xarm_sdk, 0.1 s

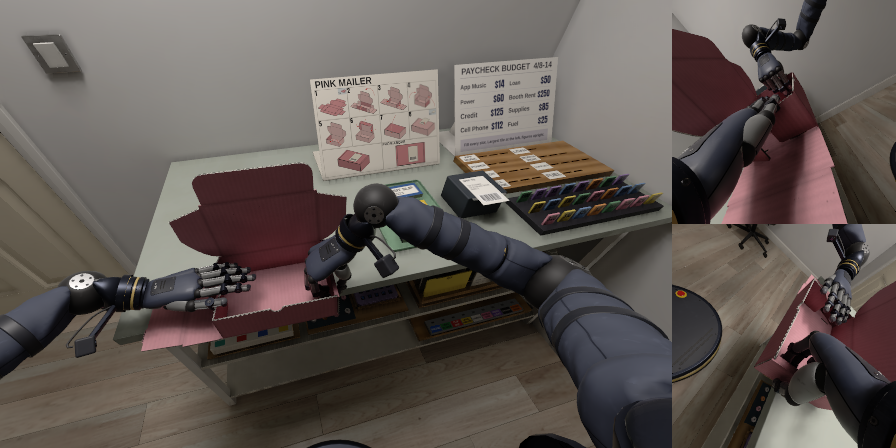R 432 -68 830, 1 -12 -99, -4 99 -12, 8, tips 16 32 124, 22 56 123, 5 55 121, -11 49 63, -22 42 51. L 450 168 799, -4 -50 -87, -10 87 -49, 27, tips 48 -106 73, 27 -143 97, 5 -154 102, -18 -145 97, -39 -123 85. Base. Head -12 45. Camera 127 -16 1329, 70 -14 -70, -20 -98 0
right.set_servo_cartesian([431.9, -67.9, 829.6, -173.3, 0.1, -177.8])
right.set_gripper_position(74)
right.move_thumb(16.1, 32.3, 123.5)
right.move_index(22.1, 56.0, 122.6)
right.move_middle(4.8, 55.4, 120.7)
right.move_ring(-11.2, 48.9, 62.9)
right.move_little(-21.7, 41.9, 50.6)
left.set_servo_cartesian([450.3, 168.0, 799.4, -150.6, -4.8, -175.9])
left.set_gripper_position(239)
left.move_thumb(48.5, -106.3, 73.3)
left.move_index(26.8, -143.0, 96.9)
left.move_middle(4.5, -153.6, 101.7)
left.move_ring(-17.8, -145.0, 97.1)
left.move_little(-39.4, -122.5, 85.3)
base.move(0.0, 0.0, 0.0)
head.move(-11.5, 44.6)

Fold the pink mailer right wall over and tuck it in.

right.set_servo_cartesian([434.2, -70.9, 838.6, -176.7, 0.0, -178.3])
right.set_gripper_position(79)
right.move_thumb(16.2, 32.1, 123.3)
right.move_index(22.0, 55.3, 122.3)
right.move_middle(4.8, 55.4, 120.2)
right.move_ring(-11.0, 47.5, 61.6)
right.move_little(-21.5, 41.9, 50.6)
left.set_servo_cartesian([449.0, 168.7, 784.0, -151.9, -4.7, -175.9])
left.set_gripper_position(278)
left.move_thumb(50.0, -102.0, 79.6)
left.move_index(27.0, -143.3, 97.4)
left.move_middle(4.5, -152.9, 101.6)
left.move_ring(-17.8, -145.0, 96.9)
left.move_little(-39.5, -120.9, 87.2)
